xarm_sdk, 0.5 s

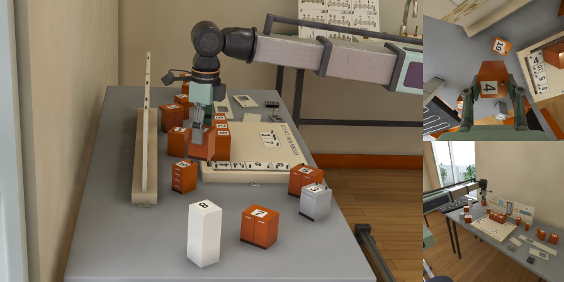R 792 51 139, 0 0 -100, -40 -92 0, 49. Camera 896 1551 717, -8 -93 -37, -100 6 5
arm.set_servo_cartesian([792.3, 50.8, 139.0, 179.9, -0.2, -23.6])
arm.set_gripper_position(435)

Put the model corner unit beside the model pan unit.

arm.set_servo_cartesian([777.9, 21.0, 139.9, 180.0, -0.2, 2.2])
arm.set_gripper_position(348)
